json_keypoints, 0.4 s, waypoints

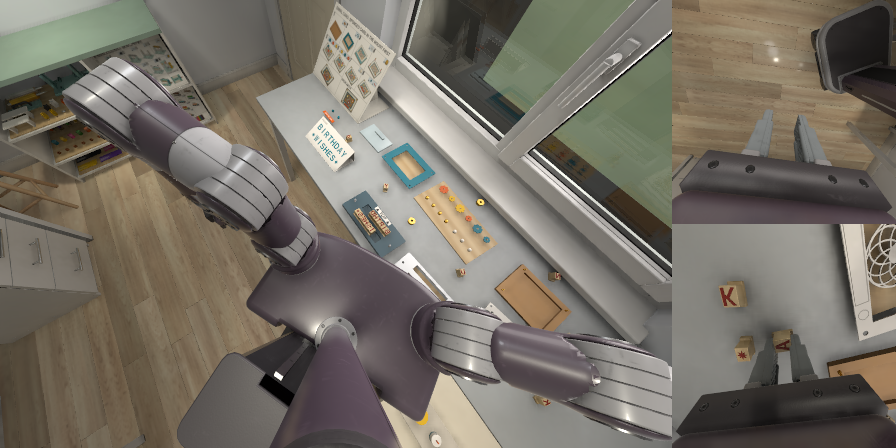R 169 -628 22, 0 0 -100, 51 86 0, 21. L 61 453 127, -1 -1 -100, -51 -86 1, 32. Base. Camera -12 27 818, 31 18 -93, 50 -87 0
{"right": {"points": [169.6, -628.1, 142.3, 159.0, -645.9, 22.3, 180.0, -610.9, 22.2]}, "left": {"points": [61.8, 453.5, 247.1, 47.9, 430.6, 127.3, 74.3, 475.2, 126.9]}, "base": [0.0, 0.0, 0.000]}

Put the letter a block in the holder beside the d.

{"right": {"points": [185.6, -593.3, 214.5, 181.1, -602.9, 94.5, 190.0, -585.0, 94.4]}, "left": {"points": [61.7, 453.5, 247.2, 47.9, 430.5, 127.4, 74.3, 475.2, 127.0]}, "base": [0.0, -0.1, 0.000]}
